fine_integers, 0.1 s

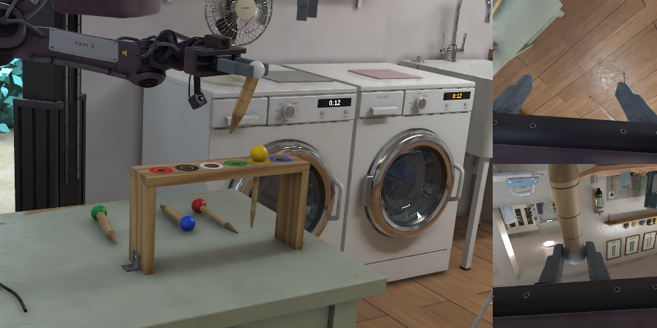R 489 -384 1089, 88 -48 -3, 48 88 1, 27. L 511 -38 1169, 0 0 -100, 0 100 0, 110. Camera 794 -1623 1267, -23 94 -26, 96 26 6
48891,-38430,108880,4018,15657,-3793,2748,51080,-3761,116934,-6,-31399,-28,11000

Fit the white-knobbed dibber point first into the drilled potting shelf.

47617,-42117,110365,3651,14105,-4115,0,51084,-3734,116963,0,-31412,-11,11000
